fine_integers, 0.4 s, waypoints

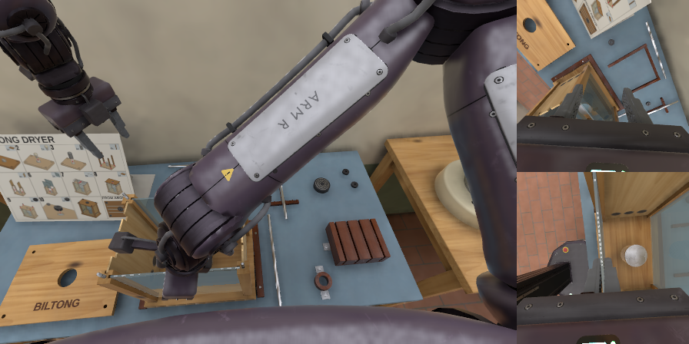R 243 145 259, 0 34 -94, 100 0 0, 4. L 496 292 373, 0 0 -100, 82 -57 0, 59. Base. Head -4 54. Camera 128 -3 743, 58 -4 -81, -7 -100 0
24279,14522,25917,-20349,-20293,-3588,377,49578,29184,37311,27808,14569,3,5853,0,0,0,-683,9422

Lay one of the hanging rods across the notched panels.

24260,14513,25865,-20338,-20304,-3563,1778,49588,29203,37307,27818,14575,-5,5853,4,3,-3,-679,9425
